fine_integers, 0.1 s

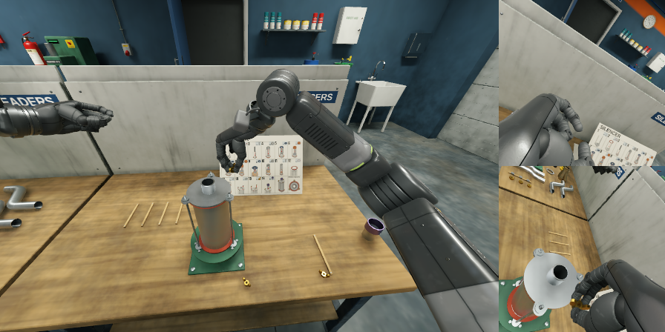R 491 3 363, 0 -1 -100, 57 82 -1, 6, tips 15 37 124, 24 57 125, 6 58 125, -10 43 56, -22 42 51. L 591 313 469, 32 -88 -34, -94 -34 0, 7, tips 18 -31 107, 18 -63 108, 7 -44 74, -10 -40 66, -22 -39 59. Base. Head -5 31. Camera 109 -6 627, 82 -7 -56, -9 -100 1
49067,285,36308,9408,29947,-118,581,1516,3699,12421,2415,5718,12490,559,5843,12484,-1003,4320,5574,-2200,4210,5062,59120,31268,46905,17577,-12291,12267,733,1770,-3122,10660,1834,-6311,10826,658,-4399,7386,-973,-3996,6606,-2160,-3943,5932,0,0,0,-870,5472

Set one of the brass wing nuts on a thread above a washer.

52437,3962,34584,6882,30561,27,0,1702,5165,11925,2250,4965,12222,542,5165,12179,-1015,4344,5569,-2124,4125,5130,59119,31278,46908,17562,-12287,12272,745,1747,-3073,10677,1902,-6354,10850,658,-4401,7398,-974,-3998,6562,-2143,-3952,5929,0,-20,-2,-857,5471
